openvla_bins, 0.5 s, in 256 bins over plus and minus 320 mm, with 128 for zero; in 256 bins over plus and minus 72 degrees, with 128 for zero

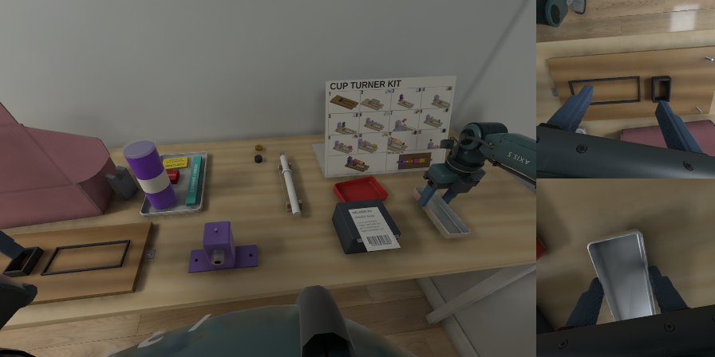R 461 61 636, 1 72 69, 100 -7 6, 57. L -476 115 393, 0 72 70, -98 -13 13, 80. Base. Head 10 44. Camera 537, 0 -72 -70

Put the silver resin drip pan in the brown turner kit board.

128 98 100 128 128 128 122 128 128 128 128 128 128 185 128 128 128 128 128
